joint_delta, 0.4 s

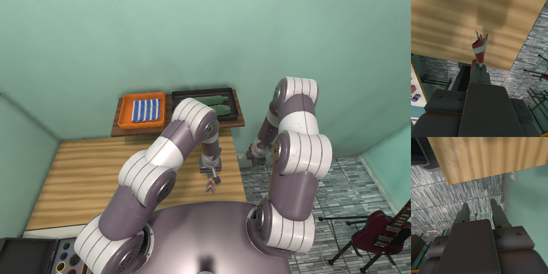R joints 16 45 29 104 94 0 161, 377 -280 996, 3 -1 -100, 100 0 4, 50. L joints -41 61 7 102 -1 11 43, 347 -62 990, 0 1 -100, 1 -100 -1, 3. Torso joints 944. Base. Head -6 56. Camera 14 -9 1808, 55 -6 -83, -10 -99 0

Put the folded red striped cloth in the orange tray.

R501498522480485500514500 L501515486502499496501498 T532 B500500500 E501500
